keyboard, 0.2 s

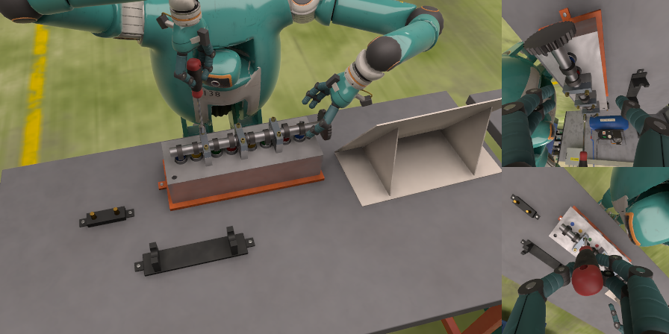R -128 647 775, 2 100 0, 53 -1 85, 19, tips 0 -19 144, 12 22 146, -12 13 144. L 139 771 770, -57 82 4, -6 0 -100, 90, tips 0 54 146, 12 -53 147, -12 -53 147. Base. Camera 991, -1 78 62, 100 1 0

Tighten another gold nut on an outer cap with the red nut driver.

R> f1 e7 x15
